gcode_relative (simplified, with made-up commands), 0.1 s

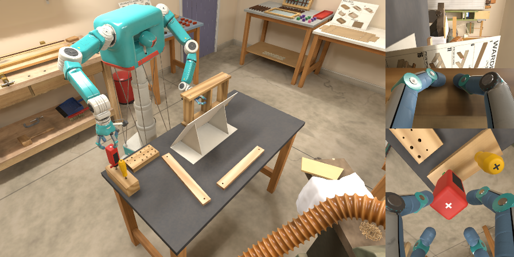R 395 -681 254, -2 -1 -100, -11 -99 1, 54, tips 0 -34 123, 34 0 123, 0 34 123, -34 0 123. L 535 42 121, 96 -27 -1, 20 68 71, 22, tips 0 15 122, 16 0 122, 0 -21 122, -20 0 123. Base. Camera 1122 -1200 1033, -37 67 -65, 87 49 1

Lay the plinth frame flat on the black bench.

T1 G91 G1 X0.0 Y0.0 Z0.0 A0.0 B0.0 C0.0 S33.3
T1 M100 (thumb) 0.0 1.6 0.0
T1 M100 (index) -1.2 0.0 0.1
T1 M100 (middle) 0.0 -1.4 0.1
T1 M100 (ring) 1.4 0.0 0.0
T2 G91 G1 X8.5 Y8.5 Z13.1 A2.4 B1.8 C-2.2 S7.2
T2 M100 (thumb) 0.0 -3.0 -3.0
T2 M100 (index) -3.9 0.0 -4.8
T2 M100 (middle) 0.0 3.1 -5.0
T2 M100 (ring) 3.2 0.0 -5.0
